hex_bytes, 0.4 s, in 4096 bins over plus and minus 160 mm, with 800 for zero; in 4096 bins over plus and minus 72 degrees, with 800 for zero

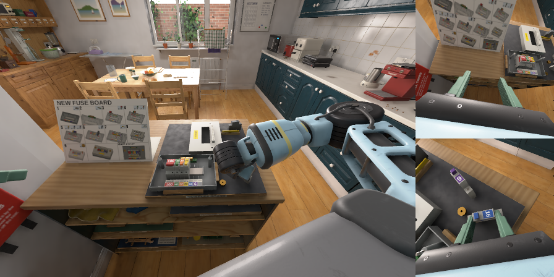R 137 452 344, 39 82 42, 74 0 -68, 44. L -415 233 167, 6 74 66, 100 0 -9, 62. Base. Head -20 40. Camera 533, 0 64 77, 100 0 0

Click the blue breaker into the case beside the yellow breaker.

9E47CB5228178007DCB018008008008008008006FA800800800800800
